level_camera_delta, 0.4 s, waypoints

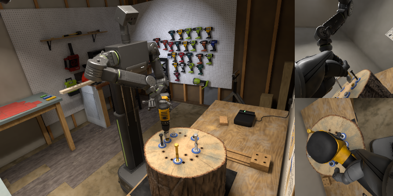R 78 456 879, 88 38 -28, -43 89 -15, 8, tips 28 25 95, 20 55 85, 4 36 75, -8 29 69, -25 42 67. L -37 512 1003, -5 57 -82, 4 82 57, 0, tips 29 -55 86, 17 -35 54, 5 -34 54, -8 -32 49, -18 -32 46. Base. Camera 1566, -5 38 92, 99 12 0

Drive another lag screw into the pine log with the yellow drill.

R496497502502497502492t497543479i496483459m499501467r499507469l506492469 L498499501500500500500t500499500i500500500m500500500r500500500l500501500 B500500500
